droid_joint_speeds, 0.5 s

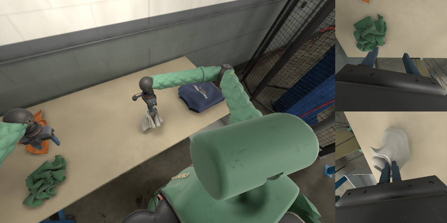R joints 76 41 -85 118 89 -93 -14, 617 -93 991, -19 0 -98, 98 1 -19, 7. L joints 90 75 -91 116 91 -93 26, 638 465 1071, -9 2 -100, -26 -97 0, 68. Torso joints 750. Base. Camera 113 201 1828, 43 -38 -82, -56 -83 9

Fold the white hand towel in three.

[-0.08, -0.21, 0.00, -0.54, 0.40, -0.20, -0.28, 0.94, 0.00, 0.00, 0.00, 0.00, 0.00, 0.00, 0.00, 0.38, 0.000, 0.000, 0.000, 0.000]
